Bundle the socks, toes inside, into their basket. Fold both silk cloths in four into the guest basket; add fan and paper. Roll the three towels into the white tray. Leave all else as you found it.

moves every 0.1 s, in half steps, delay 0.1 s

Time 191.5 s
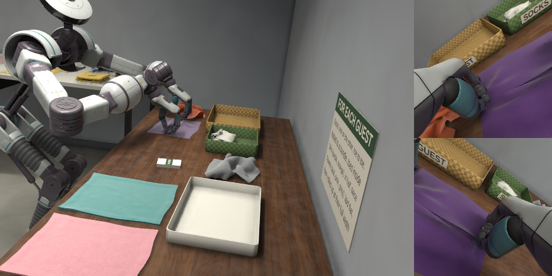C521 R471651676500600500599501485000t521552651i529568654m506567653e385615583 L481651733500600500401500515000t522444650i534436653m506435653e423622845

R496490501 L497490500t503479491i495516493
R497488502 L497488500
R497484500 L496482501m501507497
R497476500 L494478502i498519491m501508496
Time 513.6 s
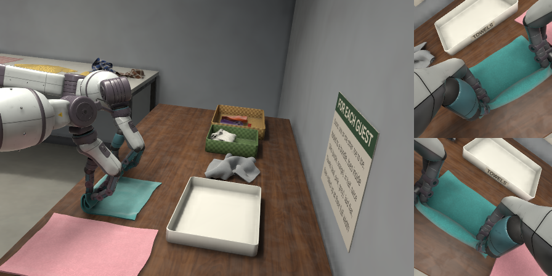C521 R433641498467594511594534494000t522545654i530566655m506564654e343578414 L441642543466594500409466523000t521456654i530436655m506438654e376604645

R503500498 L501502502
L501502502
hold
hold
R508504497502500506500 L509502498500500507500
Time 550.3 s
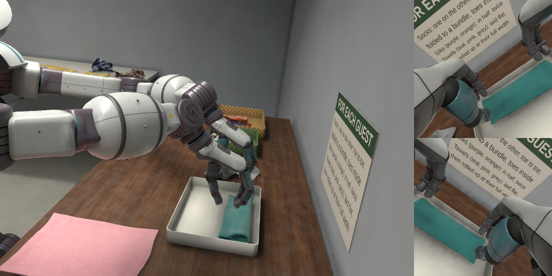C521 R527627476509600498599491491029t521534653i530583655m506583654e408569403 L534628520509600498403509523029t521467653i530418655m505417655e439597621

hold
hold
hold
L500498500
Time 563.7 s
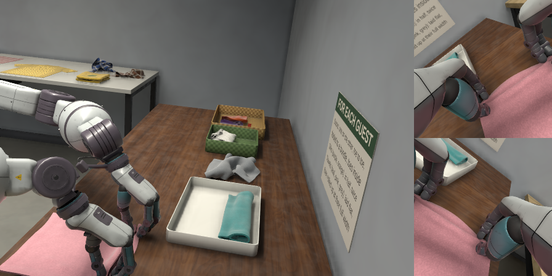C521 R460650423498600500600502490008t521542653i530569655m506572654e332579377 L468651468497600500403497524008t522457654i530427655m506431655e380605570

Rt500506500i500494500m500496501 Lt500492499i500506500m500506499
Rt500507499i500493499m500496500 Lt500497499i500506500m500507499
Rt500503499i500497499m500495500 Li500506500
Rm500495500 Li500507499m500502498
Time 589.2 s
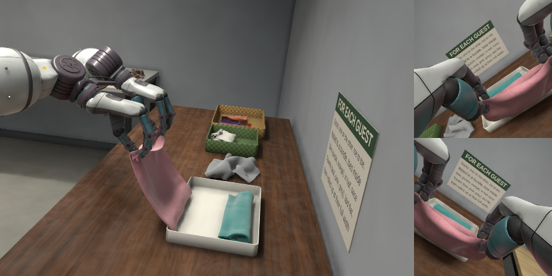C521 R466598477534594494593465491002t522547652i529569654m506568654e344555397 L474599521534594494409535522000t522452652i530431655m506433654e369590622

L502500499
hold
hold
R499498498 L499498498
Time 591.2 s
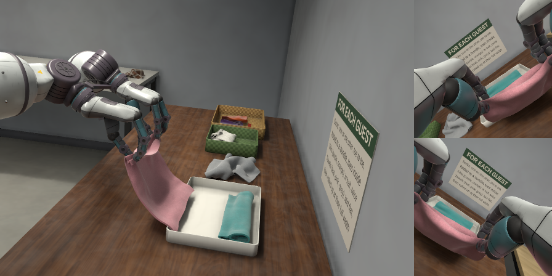C521 R462602478534594494594466491001t523547652i529569654m506567654e344556395 L469603522534594494409534522000t522452652i530431655m506433654e368592624

R460536508 L459536506
R460536508 L460536508e482512526
R459538506 L460538508e482508526
R459536506 L459538506
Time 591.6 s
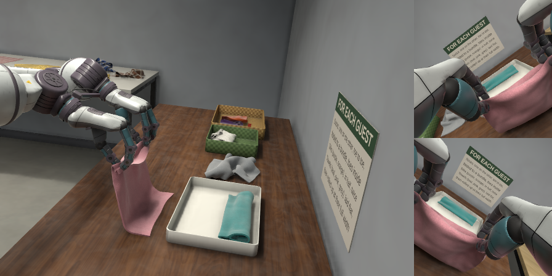C521 R453610479534594494593466491001t523547652i529569654m506567654e341559391 L460611523534594494409535522000t522452652i530431655m506433654e363596631

R459538506 L459538506
R460536508 L459536506
R462538506e494514489 L460536508
R460536508e494512489 L462536506
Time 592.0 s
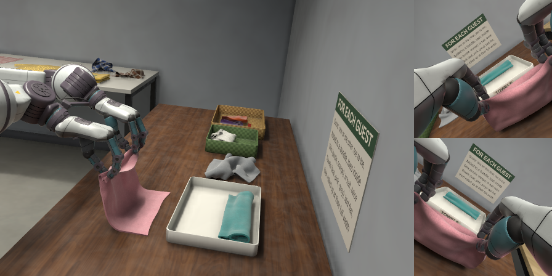C521 R445618481534594494593466491001t523547652i529569654m506567654e340562388 L452619525534594494409535522000t522452652i530431655m506433654e359600636

R462536506e494512489 L464536505
R465534507500500503500e497514492 L465536507
R468532504t500511497e497512492 L466532506500500503500
R466534506500500503500e498510494 L466534506501500504500e485508514
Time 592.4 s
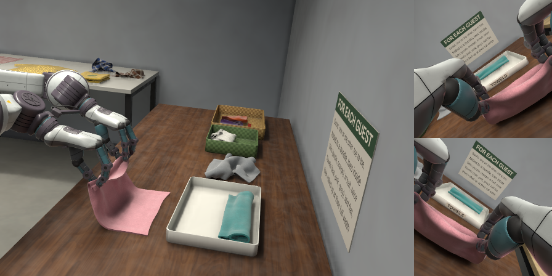C521 R437625482533594494594466491001t523547652i529569654m506567654e339565386 L445625526534594494409534522000t522452652i530431655m506433654e356603640

R465538504500500503500 L466538506e485508514
R468530507500500503500 L469530506501500502500
R466536506501500504500 L465538504501502504500
R468534507 L466532506
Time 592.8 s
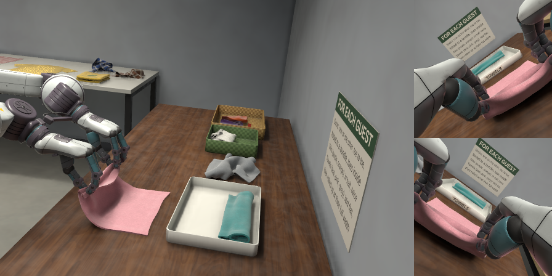C521 R430632483532595495594468491001t523547653i529569654m506568654e339568385 L438633527532595495408532523000t522452652i530431655m506433654e352605643

R468534504500500503500 L468532507
R466532506500500503500e499514496 L468534507501500502500
R468526507e499506498 L468526504501500504500e489506511
R469522506501500504500 L470522503e490500510
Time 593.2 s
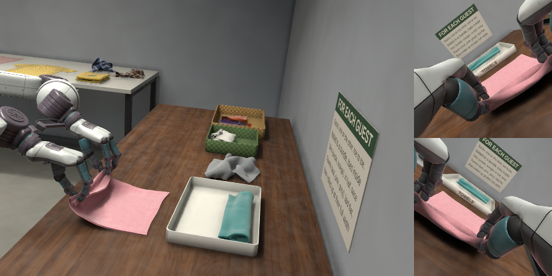C521 R423639484530595495595469491001t523547653i529569654m506567654e338571384 L431640528530595495408530523000t522452652i530431655m506433654e349608646

R471516505501500504500 L471514505501500504500
R470518503501500504500 L469520506
R471516505501500504500 L472516506501500504500
R471516505 L471518505501500504500
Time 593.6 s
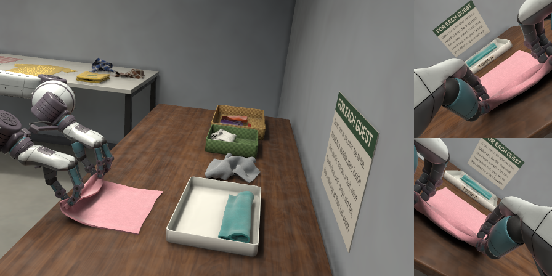C521 R418642485528596495595472491001t523547653i529569654m506567654e338572384 L425642529528596495407529523000t522452652i530431655m506433654e348608647

R469516506501500504500e499502498 L471518505501500504500
R471516505 L471516505501500504500
R474512505500500503500 L471512505
R472510503 L474508505
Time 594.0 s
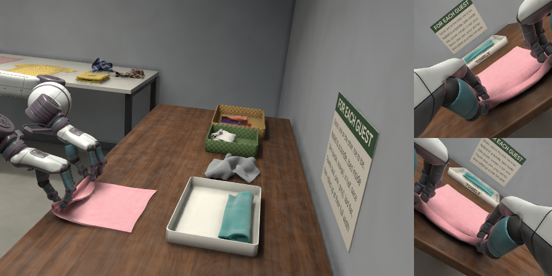C521 R412645486526596496596474490001t523547653i529569654m506567654e338574383 L419646530526597495406526523000t522452652i530431655m506433654e345609649

R474504505 L472504503
R474504505e500498500 L472504503
R474504505e500498500 L472506503
R475504504e500498500 L476506505
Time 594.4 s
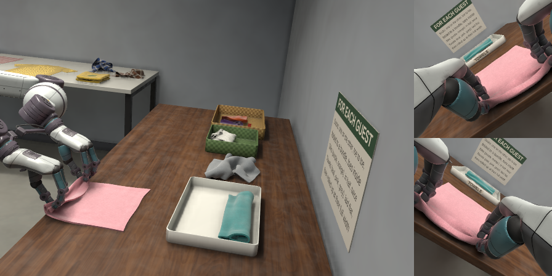C521 R406646487526597496596474491001t523547653i529569654m506567654e337574383 L413647531526597495406526523000t522452652i530431655m506433654e343610651

R484504502 L485504504
hold
R500500500
hold
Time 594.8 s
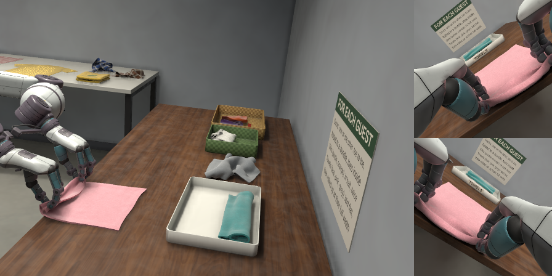C521 R404646488525597496596474491001t523547653i529569654m506567654e337575383 L411647532525597496406526523000t522452652i530431655m506433654e342610652

hold
Rt500511496
R500502500
hold
L501502502
hold
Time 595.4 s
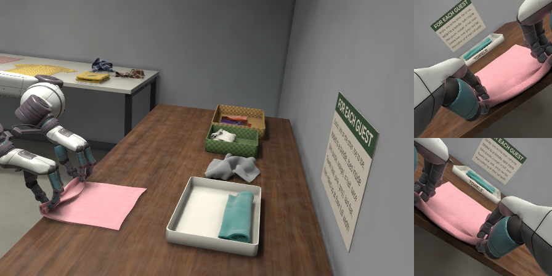C521 R404647488525597496596474491001t523547653i529569654m506567654e337575383 L411647532525597496406526523000t522452652i530431655m506433654e342610652

L500500500
hold
R504498499501500504500 L504496499501500504500
R509492498503500513500 L510492500503500513500e516480491
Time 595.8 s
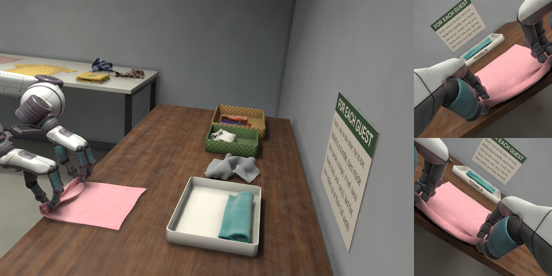C521 R404647488524597496596475491001t523547653i529569654m506567654e337575383 L411647532524597496406525523000t522452652i530431655m506433654e342610652

R515486496504500522500 L514486499504500522500
R515484496504500525500 L513484497504500525500
R515488496504500525500 L513486497504500525500
R512490499504500522500 L513490497503500523500
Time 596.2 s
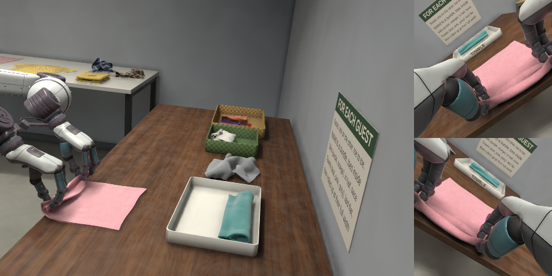C521 R406644487509600498599491490001t523547653i529569654m506567654e337571383 L413645532509600499403509524000t522453652i530431655m506433653e347605648

R512492499506500521500 L512494499501500522500
R513494497506500521500e500488500 L512494499501500522500
R512496496506500521500e502488503 L512494499501500522500e519486483
R512496496506500521500 L514496499501500522500
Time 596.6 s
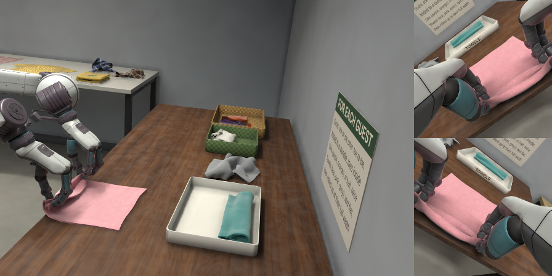C521 R407643487496600502599504490001t523546653i529569654m506567654e337570383 L415644531495600500403495524000t522453652i530432655m506434653e350604646

R513496497506498521500 L514496499501500522500
R513504497506498521500 L513504497501502522500
R515506496506500521500 L514504499501500522500
R515506496506500521500 L516506498501500522500
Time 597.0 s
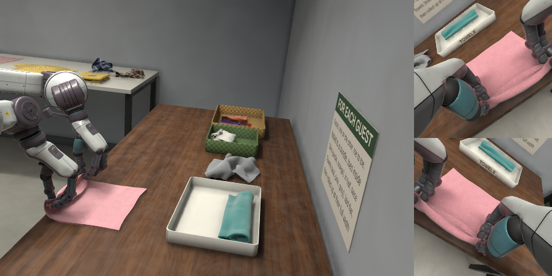C521 R409643487481598506598519491001t523546653i529568654m506567654e338569384 L417644531480598501405481524000t522453653i530432655m506434653e354602642

R516504498507500520500 L516506498500500520500
R515506496507500520500 L514506499500502520500
R515508496509500521500e510510510 L513506497500502523500
R515510496508498524500e513510513 L514510499499502526500e521498471
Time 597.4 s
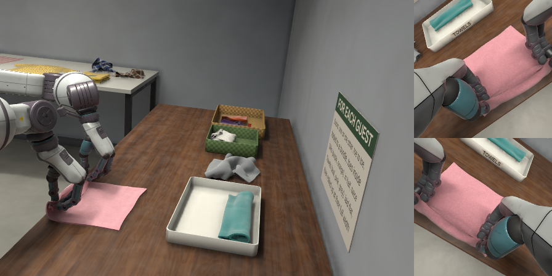C521 R412644486466593511593535493001t522546653i529568654m506567654e340572387 L419645531464593501410464525000t522453653i530432655m506434653e359603635

R515512496509498526500e514518515 L516514498501502527500
R516512498509498526500e513516517 L516510498499502526500
R509514498509498521500 L510512497500500520500
R507504500 L507502500500500510500
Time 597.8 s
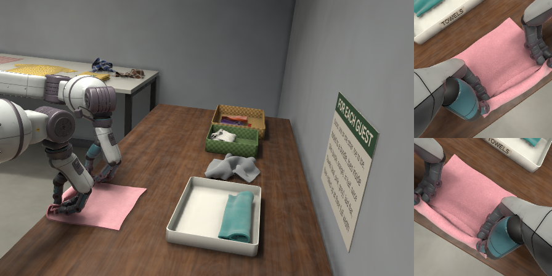C521 R414646486450585516586551498001t522546653i529568654m506567654e343575390 L422647530448585501418449526000t522453653i530432655m506434653e363602629

R499504498500500503500
hold
L500500500
hold
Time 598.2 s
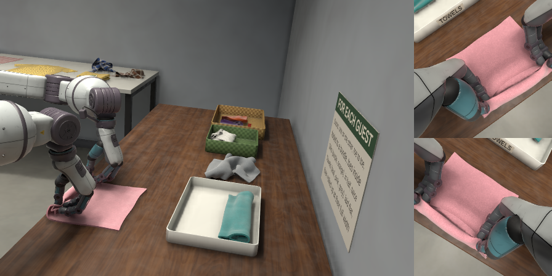C521 R414647486449585516585552497001t522546653i529568654m506567654e343576390 L422647530447585502419448526000t522453653i530432655m506434653e363603629

Li499507497
R503500500500500493500t500505498i500499499m500502500 L502500499498500494500t500495498i499501498m500496500
R503498500499502488500t499494500i500508500m500511501 L503500500499498488500t499507500i500491500m500488501
R503498498497502487500t499487501i500514501m500515501 L503498500497498487500t499514500i500486500m500484501
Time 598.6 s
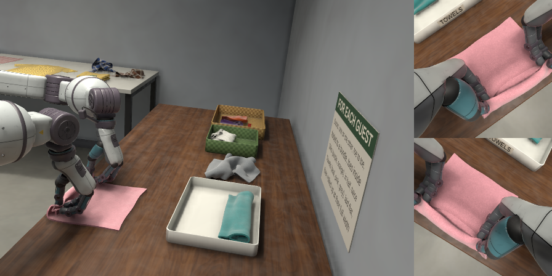C521 R415647486452586516587549497002t522546653i530569654m506568654e343575390 L422648530449586501417450526001t522453652i530431654m506432653e363603629

R503500498496502485500t499485501i500514501m500515501 L503500500498498484500t500516501i500486500m500486501
R507502500495502481500t499490500 L506500501498498481500t500510501i500491500
R508500501493502478500t500496500i500503500m500503500 L506500498500498477500m500497501
R508498501492502476500 L508498497501500474500i500500501
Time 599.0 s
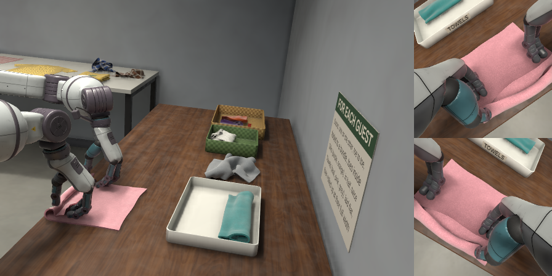C521 R416647485462591514592539494031t521533653i530584655m506584655e342574388 L424648530459591500412461525031t521468653i530416654m506417654e361603632

R507498500492500476500 L509500498501498474500t500499500
R507498500492500476500e495482496 L509500498501498474500i500501500
R507498500492502476500 L508500497499498476500
R508496501492502476500 L506498498499500476500
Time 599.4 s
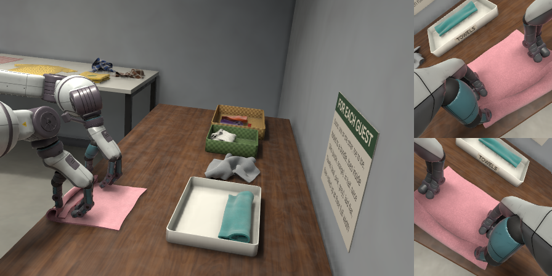C521 R419647485478597508597523492031t521532653i530584655m506584655e341572387 L426648529476597500406477524030t521467653i530417655m506416655e358604636

R506502498493500478500 L506500501500500477500
R509500498494500482500 L507500500501500482500
R507502500496500488500 L508500497500500487500
R507502500496500491500 L508502497501500489500
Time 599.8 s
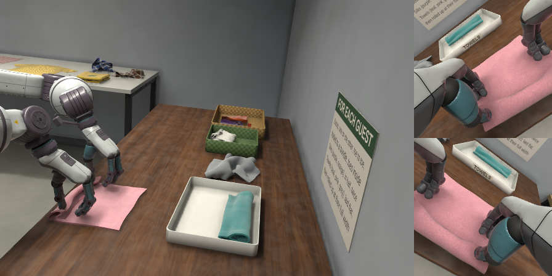C521 R421647485492600504599508491031t521532653i530584655m506584655e340571386 L428647529491600500403491524030t521467653i530417654m506416655e356604638

R507502500496500491500 L506502498501500489500
R507500500496500491500 L506502498500500490500
R504500499496500491500 L507500500500500490500
hold
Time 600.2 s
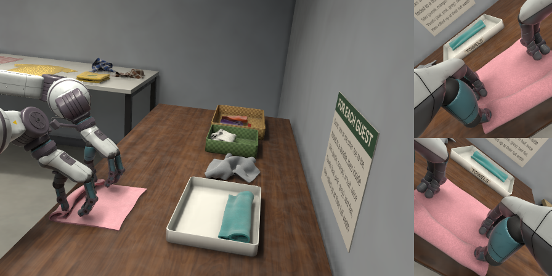C521 R423647484499600500600501490031t521532653i530584655m506584655e340572387 L430647529499600500403499524030t521467653i530417654m506416655e355605639

hold
L500500500
R496492501502500499500 L497492500499500498500
R491484502502500496500 L493484500498500497500
R488478501501500494500 L491478502496500495500
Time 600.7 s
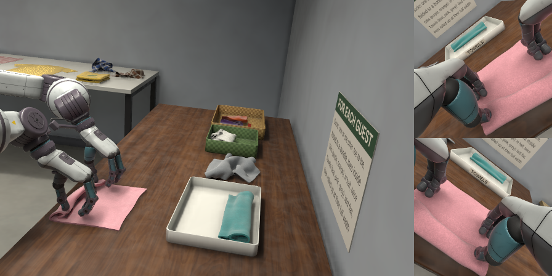C521 R422646484501600500600499490031t521532653i530584655m506584655e340571386 L430647529500600500403500524030t521467653i530417654m506416655e355605640

R484480502501500494500 L488478504496500495500
R475486504499500488500 L479486506497500490500
R465494507497500482500 L466496506498500481500
R458498507494500479500e493500490 L456502506499500478500
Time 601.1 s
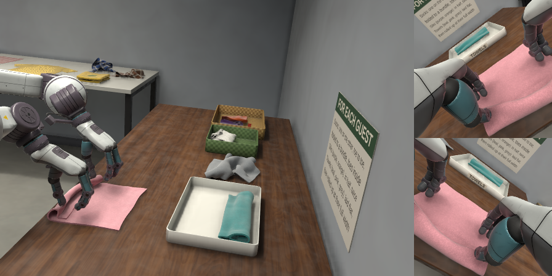C521 R418643485507600500599493490031t521532653i530584655m506584655e338571384 L427643529506600497403507524030t521467653i530417654m506416655e351606644

R458500507494500479500e496500495 L458500507499498478500e472506529
R469506506496500485500 L471508505499500486500
R482512503498500491500 L484512502498500491500
R490522503498500497500 L488520501499500496500
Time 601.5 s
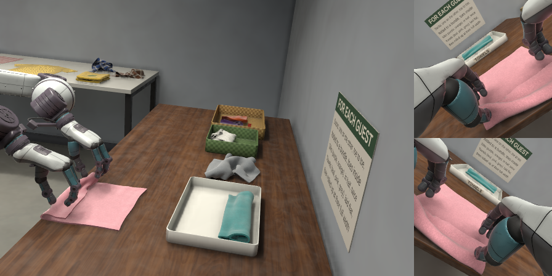C521 R412642486520598497597480491031t521532653i530584655m506584655e337572383 L420643531520598496405520523030t521467653i530417654m506416655e346607648

R491520502498500497500 L491520502500500497500
R494516502 L494516502500500497500
R497512500 L497512500
R500512500 L500512500
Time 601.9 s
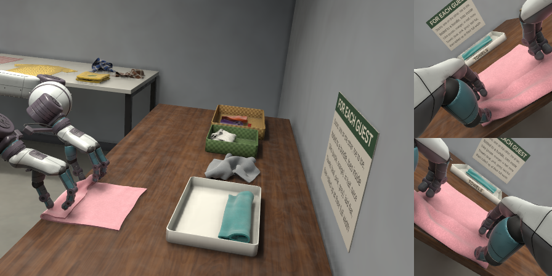C521 R410646486522597496597478491031t521532653i530584655m506584655e337575383 L419647531522597496405523523030t521467653i530417654m506416655e345609649

R500512500 L500514500
R500514500 L500514500
R500512500e501502502 L500514500t500502500
Re501498502 L500512500t500504501
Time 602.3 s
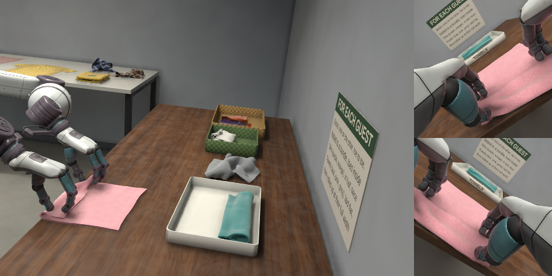C521 R410648486522597496597478491030t521533653i530584655m506584655e338576383 L419649531522597496405522523027t521464653i530417654m506416655e345610649

Lt500505501
Lt500507501
Lt500508502
Rt500497501i500501500m500501500 Lt500510502i500498500m500499500
R503498500t500492501i500504500m500504500 L501500502501500502500t500515502i500495500m500495500
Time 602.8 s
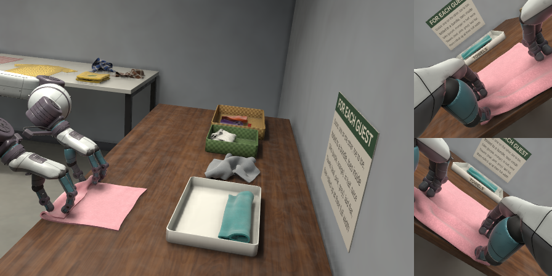C521 R410649486522597496597478491030t521534653i530584655m506584655e338575383 L419649531522597496405522523026t521463652i530417654m506416655e345610649

R504490499501500502500t500487500i500508500m500508500 L501492502t500520501i500491500m500492500
R504482499t500482500i500510500m500510500 L502486499500500503500t501524500i500489500m500489499
R503478498501502502500t500481499i500511500m500511500 L500480500t501522499i500489500m500489500
R503476500500500503500i500510500m500510500 L500476500501500502500t501518498i500491500m500491500
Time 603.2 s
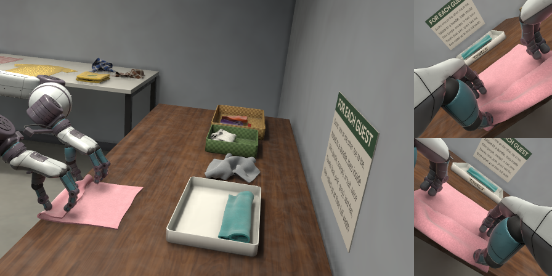C521 R411646486521598497597479491052t521520653i530592655m505592655e337574383 L419647531520598496405521523056t522484653i530407655m506407654e346609649

R504476499500500503500t500497500i500506500e500480503 L500476500501500502500t500504500
R504476499t500503501e498478501 L502476499t499493500
R506478498500500503500 L504478499500500503500t499489501
R518482497500500507500t500503500 L518482497500500507500
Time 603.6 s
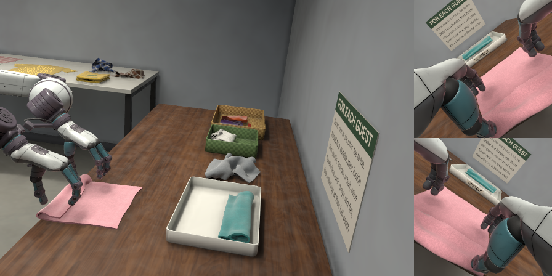C521 R411642486520598497598480491067t521513653i530600655m505600655e337571383 L419643531520598497405520523072t522492653i530400654m506400655e346607648

R534486494503500510500 L534484494501500512500e524484482
R542488493504500512500 L542486493503500513500e529482475
R544490492501500512500 L542488493501500512500e526486475
R547494492500500510500 L547494492502500509500e525492473
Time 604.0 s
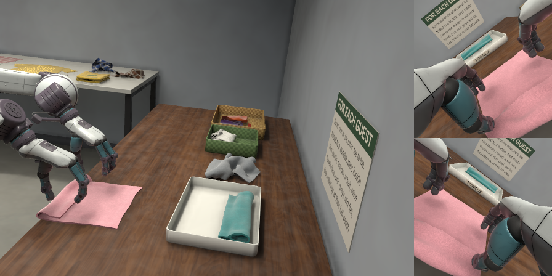C521 R418639485512599498599488490064t521516653i530600655m505601655e338568384 L425639530512599498404512523065t521485653i530400654m506400655e352603644

R551500494500500507500 L550502492502500509500
R556506490502500506500 L556506490502500506500
R557508489502500506500e513500517 L557506489502500506500
R556506490502500506500 L556506490502500506500
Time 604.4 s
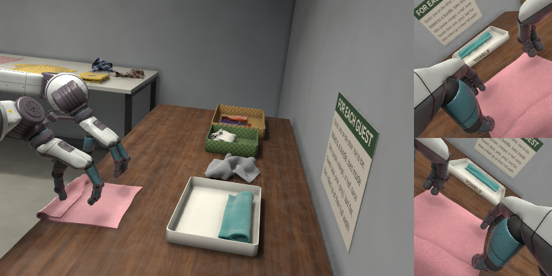C521 R426638484507600498599493490064t521516653i530600655m505601655e340569387 L434639528506600499403506524064t521485653i530400654m506400655e356603639

R555502493502500506500 L554504491499500506500
R554508491502500506500 L554506491499500506500
R553506490502500506500 L554508491499500506500
R540510492501500504500e513502517 L540510492501500504500
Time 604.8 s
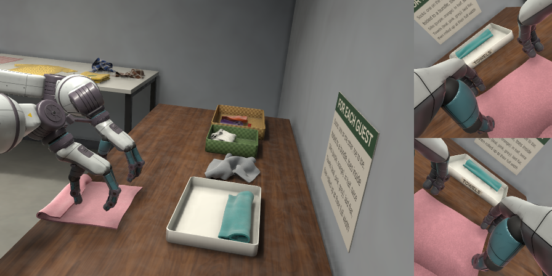C521 R439640482501600500600499490064t521516653i530600655m505601655e344570392 L446641526501600500403501524064t521485653i530400654m506400655e362603630

R526514495 L526512498e514498482
R516514498500500500500 L516512498501500502500e509498488
R516510498501500502500 L516510498e507496490
R516514498 L515516496501500502500
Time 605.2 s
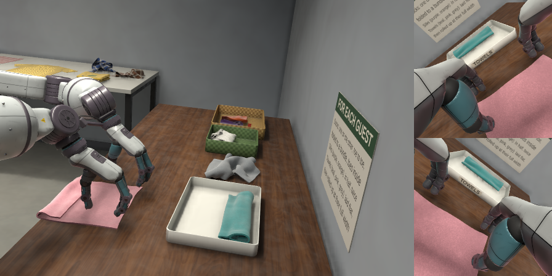C521 R444642481499600500600501490064t521516653i530600655m505601655e346571394 L452643525498600500403498524064t521485653i530400654m506400655e364603626

R516516498500500503500 L516516498501500502500
R509510498 L510510497
hold
R500498500
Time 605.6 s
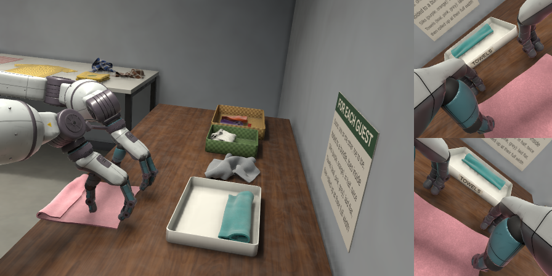C521 R447645480497600500599503490064t521516653i530600655m505601655e347572396 L454646525497600501403497524064t521485653i530400654m506400655e365604625

R500498500
L498502501
R498508504 L495508506
R496514511 L489514511
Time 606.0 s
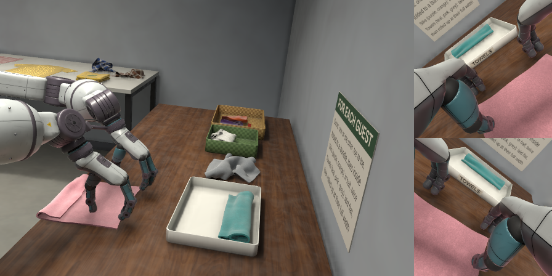C521 R447645480497600500599503490064t521516653i530600655m505601655e347572396 L454645525497600501403497524064t521485653i530400654m506400655e365604625

R494518515 L485518517
R495516514 L485516517
R496514508 L490514510
R498510504 L497510502
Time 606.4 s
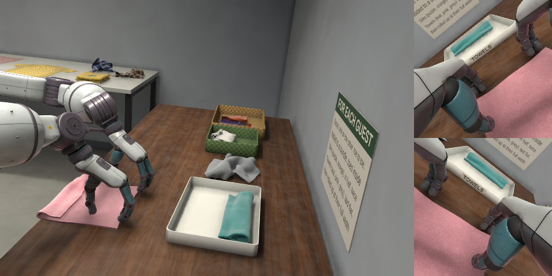C521 R446648483497600500599503490064t521516653i530600655m505601655e348574397 L451649528497600501403497524064t521485653i530400654m506400655e362605629

R500508500 L499510498
R500510500 L500508500
R500510500 L500510500
R500508500 L500508500
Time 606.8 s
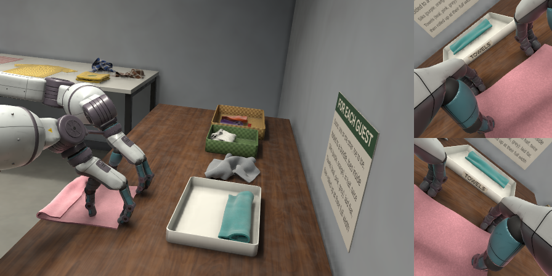C521 R445650483497600500599503490064t521516653i530600655m505601655e348575397 L451651528497600501403497524064t521485653i530400654m506400655e362606629

R500506500
hold
R500504500m501500500
hold
Rt500501500i500498500m500498500 Lt500499500i500502500m500502500
Rt500505500i500495500m500495500 Lt500496500i500505500m500505500
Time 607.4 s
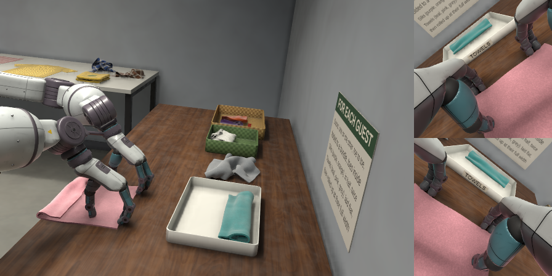C521 R445650483497600500600503490064t521516653i530600655m506600654e348575397 L451651528497600501403497524064t521485653i530400654m506400654e362607629

Lt500492500
Ri500495500m500495500 L500504500t500496500i500505500m500505500
Rt500504500i500495500m500495500 Lt500496500i500505500m500505500
Rt500504500i500495500 Lt500496500i500505500
